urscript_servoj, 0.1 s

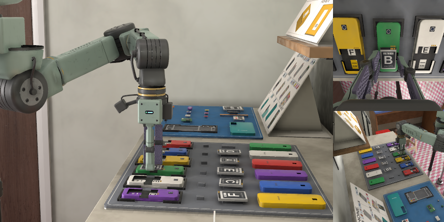R joints -50 106 80 131 -109 -87 -74, 555 -111 39, 0 0 -100, -13 -99 0, 38. Torso joints 589. Base. Camera 551 -1239 369, 3 98 -19, 100 -3 1
servoj([-0.8733, 1.8526, 1.3936, 2.2907, -1.9002, -1.5155, -1.2983])
rq_move(175)
set_torso([0.589])
set_base([0.000, 0.000, 0.0000])

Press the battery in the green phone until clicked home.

servoj([-0.8737, 1.8554, 1.3867, 2.2878, -1.9069, -1.5199, -1.2970])
set_base([0.000, 0.000, -0.0001])
